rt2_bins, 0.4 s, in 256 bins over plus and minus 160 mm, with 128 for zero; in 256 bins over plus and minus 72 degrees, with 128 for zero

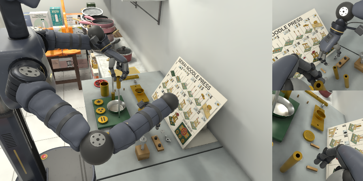R 557 -267 91, 0 0 -100, 29 96 0, 62, tips 15 8 125, 24 85 126, 6 85 126, -10 40 66, -21 39 60. L 417 -114 262, -12 -32 -94, -92 39 -2, 11, tips 15 -34 124, 23 -59 125, 6 -60 125, -10 -42 56, -22 -42 51. Base. Camera 224 -850 726, 29 76 -57, 94 -34 4

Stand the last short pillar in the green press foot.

0 128 128 128 128 128 128 89 128 128 128 128 128 128 128 128 128 128 128 128 128 128 128 128 128 123 128 128 128 255 128 128 128 128 128 128 128 128 128 128 128 128 128 128 128 128 128 128
